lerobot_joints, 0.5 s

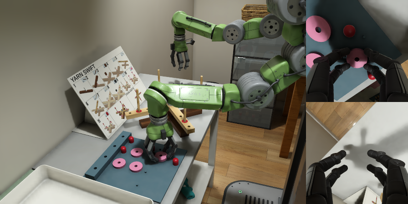R joints 16 8 52 41 44 -126 -107, 557 -332 110, 0 0 -100, -72 70 0, 45, tips 19 -30 147, 18 30 147, -18 30 146, -18 -30 146. L joints 18 -21 57 60 39 -117 61, 438 314 26, 0 0 -100, -77 -64 0, 28, tips 19 21 147, 18 -22 146, -18 -23 147, -18 23 146. Torso joints 753. Base. Camera 143 1050 703, 34 -80 -49, -93 -36 -5
{"right_j1.pos": 15.9, "right_j2.pos": 8.0, "right_j3.pos": 52.0, "right_j4.pos": 40.9, "right_j5.pos": 44.4, "right_j6.pos": -125.9, "right_j7.pos": -107.4, "right_grip.pos": 35, "right_thumb_x.pos": 18.7, "right_thumb_y.pos": -30.4, "right_thumb_z.pos": 146.8, "right_index_x.pos": 18.4, "right_index_y.pos": 30.2, "right_index_z.pos": 146.6, "right_middle_x.pos": -18.4, "right_middle_y.pos": 30.4, "right_middle_z.pos": 146.4, "right_ring_x.pos": -18.4, "right_ring_y.pos": -30.2, "right_ring_z.pos": 146.0, "left_j1.pos": 18.2, "left_j2.pos": -20.9, "left_j3.pos": 56.6, "left_j4.pos": 59.5, "left_j5.pos": 39.2, "left_j6.pos": -116.8, "left_j7.pos": 60.6, "left_grip.pos": 22, "left_thumb_x.pos": 18.9, "left_thumb_y.pos": 21.4, "left_thumb_z.pos": 146.5, "left_index_x.pos": 18.4, "left_index_y.pos": -22.4, "left_index_z.pos": 146.5, "left_middle_x.pos": -18.4, "left_middle_y.pos": -22.6, "left_middle_z.pos": 146.5, "left_ring_x.pos": -18.4, "left_ring_y.pos": 23.1, "left_ring_z.pos": 146.2, "t1.pos": 753.4, "forward.pos": 0.0, "left.pos": 0.0, "turn_left.pos": 0.0}

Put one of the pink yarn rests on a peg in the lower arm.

{"right_j1.pos": 15.9, "right_j2.pos": 8.1, "right_j3.pos": 52.0, "right_j4.pos": 40.8, "right_j5.pos": 44.4, "right_j6.pos": -125.8, "right_j7.pos": -107.5, "right_grip.pos": 35, "right_thumb_x.pos": 18.8, "right_thumb_y.pos": -30.4, "right_thumb_z.pos": 146.9, "right_index_x.pos": 18.4, "right_index_y.pos": 30.3, "right_index_z.pos": 146.7, "right_middle_x.pos": -18.4, "right_middle_y.pos": 30.3, "right_middle_z.pos": 146.5, "right_ring_x.pos": -18.4, "right_ring_y.pos": -30.9, "right_ring_z.pos": 146.2, "left_j1.pos": 9.1, "left_j2.pos": -22.3, "left_j3.pos": 64.1, "left_j4.pos": 58.1, "left_j5.pos": 43.2, "left_j6.pos": -123.9, "left_j7.pos": 71.3, "left_grip.pos": 10, "left_thumb_x.pos": 18.8, "left_thumb_y.pos": 13.3, "left_thumb_z.pos": 144.1, "left_index_x.pos": 18.4, "left_index_y.pos": -10.3, "left_index_z.pos": 142.9, "left_middle_x.pos": -18.4, "left_middle_y.pos": -10.3, "left_middle_z.pos": 143.0, "left_ring_x.pos": -18.4, "left_ring_y.pos": 12.1, "left_ring_z.pos": 143.2, "t1.pos": 753.5, "forward.pos": 0.1, "left.pos": 0.0, "turn_left.pos": 0.0}
